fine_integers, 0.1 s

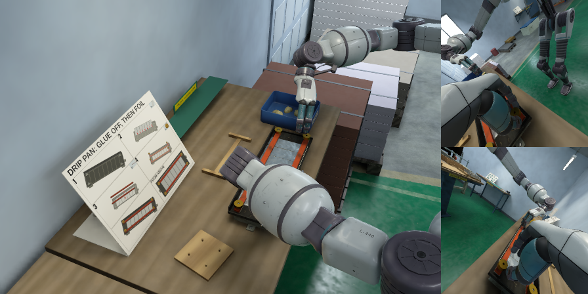R 628 -66 102, -6 27 -96, -17 95 28, 35, tips 22 31 153, 29 85 155, 6 86 155. L 612 330 76, 0 0 -100, 37 93 0, 17, tips 21 -38 153, 30 -78 154, 6 -73 154. Base. Camera 425 1114 962, 31 -71 -64, -92 -40 0
62757,-6609,10168,2780,-30656,-4309,3456,2159,3062,15348,2949,8544,15488,615,8572,15452,61225,32957,7590,5937,30821,33,1677,2142,-3819,15287,3047,-7803,15446,613,-7270,15407,0,0,0

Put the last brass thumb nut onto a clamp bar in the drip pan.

62697,-6576,10224,2784,-30663,-4306,3505,2185,3061,15350,2948,8543,15486,613,8529,15467,61124,32692,7490,5932,30810,28,231,2335,-5417,14806,2982,-6664,15077,643,-6784,15217,-19,1,2
